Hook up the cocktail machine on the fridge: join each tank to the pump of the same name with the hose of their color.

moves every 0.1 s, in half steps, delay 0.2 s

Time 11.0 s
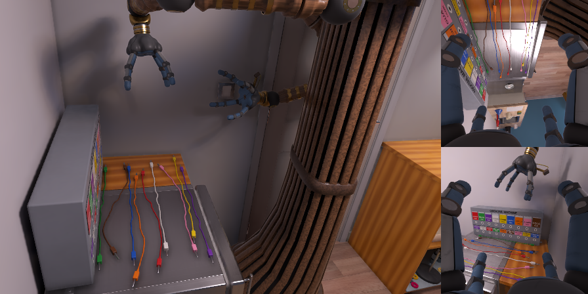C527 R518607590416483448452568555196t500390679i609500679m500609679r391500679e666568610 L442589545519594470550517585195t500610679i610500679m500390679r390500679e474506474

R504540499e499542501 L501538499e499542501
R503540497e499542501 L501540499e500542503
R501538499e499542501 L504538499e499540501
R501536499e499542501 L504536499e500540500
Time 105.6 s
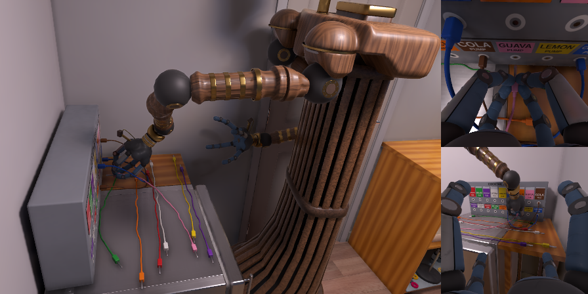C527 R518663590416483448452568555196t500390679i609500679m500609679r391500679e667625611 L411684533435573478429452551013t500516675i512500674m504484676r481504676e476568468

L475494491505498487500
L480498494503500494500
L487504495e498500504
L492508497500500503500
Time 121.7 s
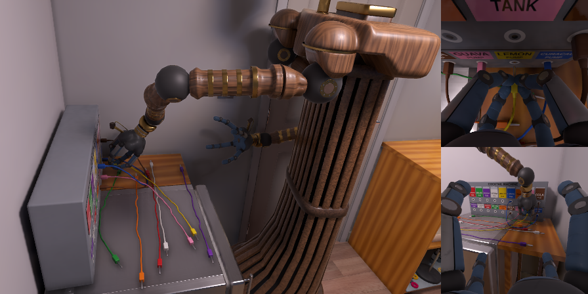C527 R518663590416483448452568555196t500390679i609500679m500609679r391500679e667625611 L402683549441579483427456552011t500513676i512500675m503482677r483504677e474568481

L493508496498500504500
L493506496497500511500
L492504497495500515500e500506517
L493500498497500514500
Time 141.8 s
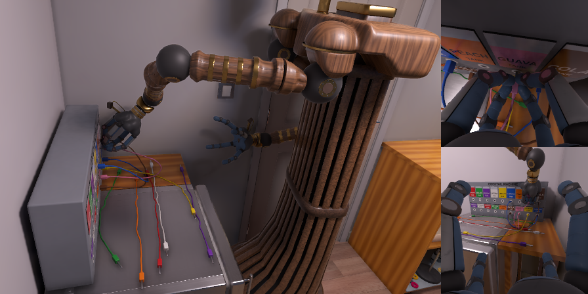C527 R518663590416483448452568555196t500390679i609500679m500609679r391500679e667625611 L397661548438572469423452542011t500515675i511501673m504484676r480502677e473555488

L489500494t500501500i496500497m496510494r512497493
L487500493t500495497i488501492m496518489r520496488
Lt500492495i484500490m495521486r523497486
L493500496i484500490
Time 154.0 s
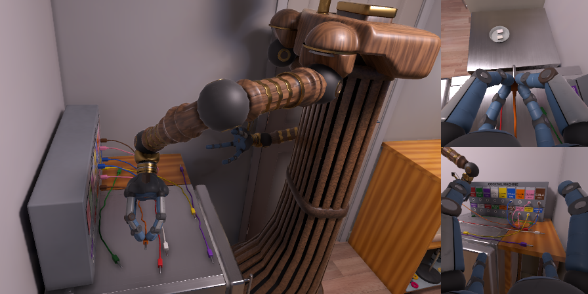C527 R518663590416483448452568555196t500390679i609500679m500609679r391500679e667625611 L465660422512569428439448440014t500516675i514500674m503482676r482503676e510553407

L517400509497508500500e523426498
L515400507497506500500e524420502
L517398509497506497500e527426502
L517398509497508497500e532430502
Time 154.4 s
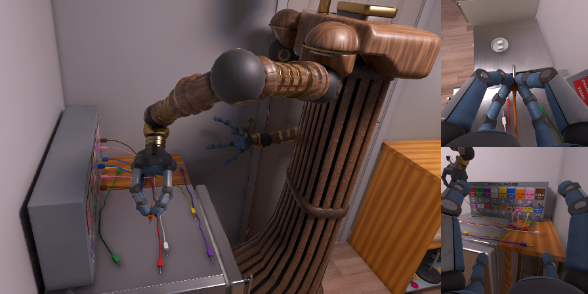C527 R518663590416483448452568555196t500390679i609500679m500609679r391500679e667625611 L468638424507567426435447445014t500516675i514500674m503482676r482503676e516536405

L515398507497508500500e535428505
L514400506497506500500e537428507
L513400507497506500500
L513400507496508498500
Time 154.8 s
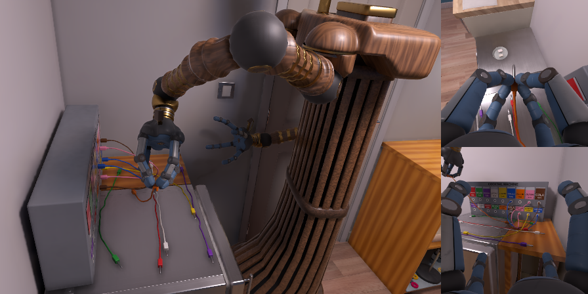C527 R518663590416483448452568555196t500390679i609500679m500609679r391500679e667625611 L471616425502566425432446451014t500516675i514500674m503482676r482503676e524519405

L513400507496508498500
L513410507497506500500e541470494
L511422506497506500500e536488488
L508444503499504499500e526486495
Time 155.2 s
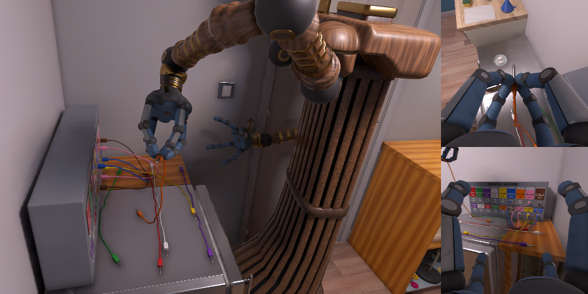C527 R518663590416483448452568555196t500390679i609500679m500609679r391500679e667625611 L474594427498565424429446456014t500516675i514500674m503482676r482503676e534504406

L504462502499502499500
L503480503
hold
hold
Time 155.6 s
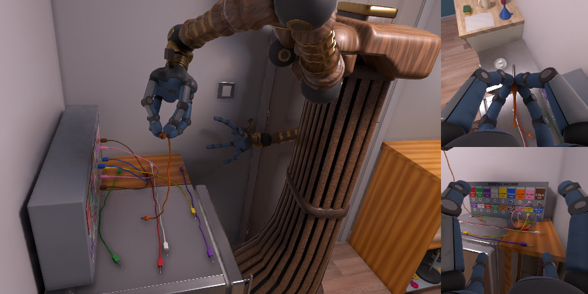C527 R518663590416483448452568555196t500390679i609500679m500609679r391500679e667625611 L475581427495564424427446459014t500516675i514500674m503482676r482503676e540501405

hold
hold
L497502517500504500500
L489508535500510500500
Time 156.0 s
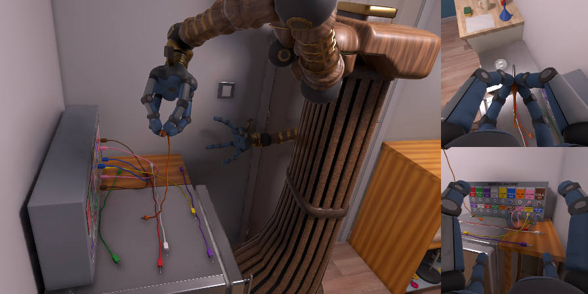C527 R518663590416483448452568555196t500390679i609500679m500609679r391500679e667625611 L475580427495564423427446459014t500516675i514500674m503482676r482503676e540500405

L479522556501516501500
L471536571503520500500
L465546580503524500500e433526528
L465550585503526500500e428528535
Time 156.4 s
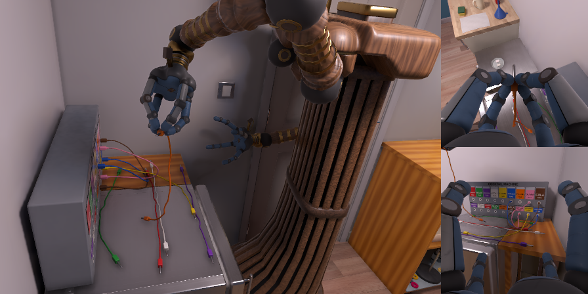C527 R518663590416483448452568556196t500390679i609500679m500609679r391500679e667625611 L472583434490564424424446464014t500516675i514500674m503482676r482503676e535502407

L467552587503526500500e428532538
L467554587503526500500
L465554585504526499500
L464554584504526499500
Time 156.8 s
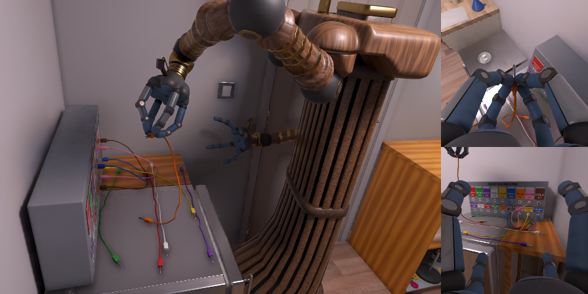C527 R518663590416483448452568556196t500390679i609500679m500609679r391500679e667625611 L463594452476566428418446478014t500516675i514500674m503482676r482503676e519509415

L464554584504526499500
L464554584503526500500
L465556583503528500500e449538545
L465556583504528499500e455536546
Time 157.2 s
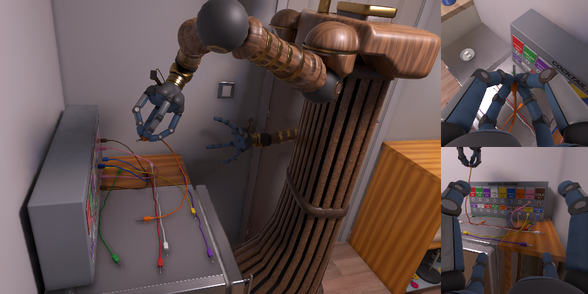C527 R518663590416483448452568556196t500390679i609500679m500609679r391500679e667625611 L454607471464567436415448494014t500516675i514500674m503482676r482503676e504519424

L464556581504526499500e456542547
L463558580503526500500e459542544
L461558578503528500500e464542543
L460558577504528499500e469538540
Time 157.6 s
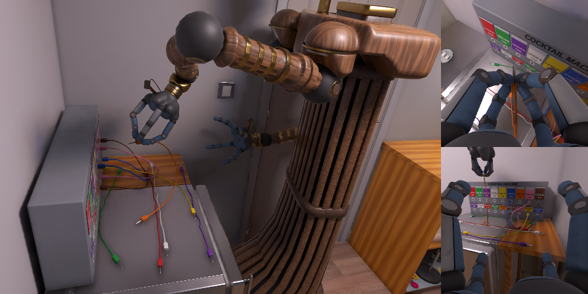C527 R518663590416483448452568555196t500390679i609500679m500609679r391500679e667625611 L445620490453569445415449510014t500516675i514500674m503482676r482503676e492528436

L460560577504526499500
L460560577503526497500
L457560574503528497500
L454562571504528499500
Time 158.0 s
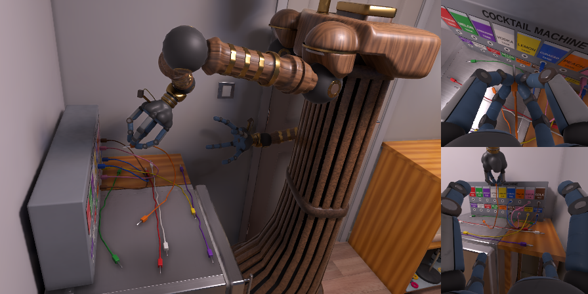C527 R518663590416483448452568555196t500390679i609500679m500609679r391500679e667625611 L437632506445570455417450524014t500516675i514500674m503482676r482503676e484537447

L452562565503528500500
L447560561503528500500
L444556548504524499500
L441546531503522497500
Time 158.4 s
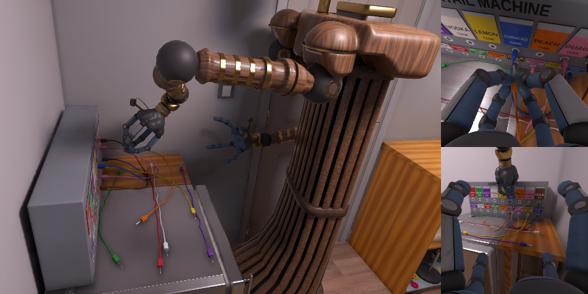C527 R518663590416483448452568555196t500390679i609500679m500609679r391500679e667625611 L425648525437571469423451542014t500516675i514500674m503482676r482503676e479547456

L450526511501518499500e498510504
L462508498503512500500
L480500494
hold
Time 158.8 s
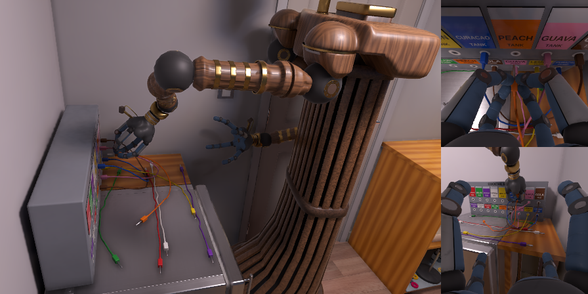C527 R518663590416483448452568555196t500390679i609500679m500609679r391500679e667625611 L413659533435573479430453553014t500516675i514500674m503482676r482503676e477553461

hold
hold
hold
hold
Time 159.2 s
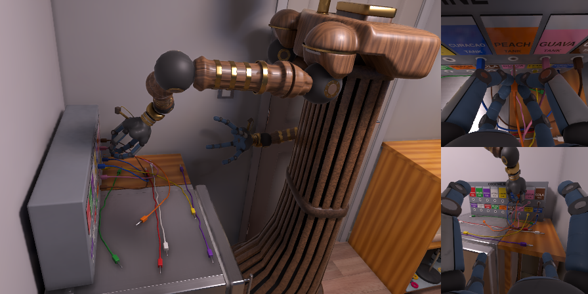C527 R518663590416483448452568555196t500390679i609500679m500609679r391500679e667625611 L410659533434573482431452555014t500516675i514500674m503482676r482503676e477553459

L502498496
hold
hold
hold
hold
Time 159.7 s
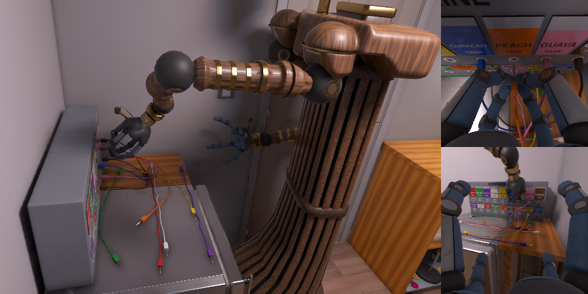C527 R518663590416483448452568555196t500390679i609500679m500609679r391500679e667625611 L410659532434573482431452554014t500516675i514500674m503482676r482503676e478553459

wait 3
L497496497502500493500
L490492496505500487500
L486492494503500489500
L485496495
L486504497
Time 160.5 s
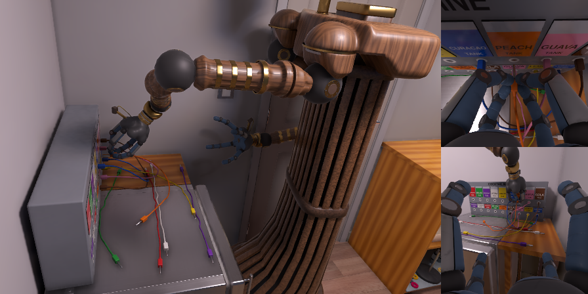C527 R518663590416483448452568555196t500390679i609500679m500609679r391500679e667625611 L409659532438576483429454554014t500516675i514500674m503482676r482503676e478552458

L492510497500500503500
L494508497498500510500
L493504496495500515500
L494502497497502514500
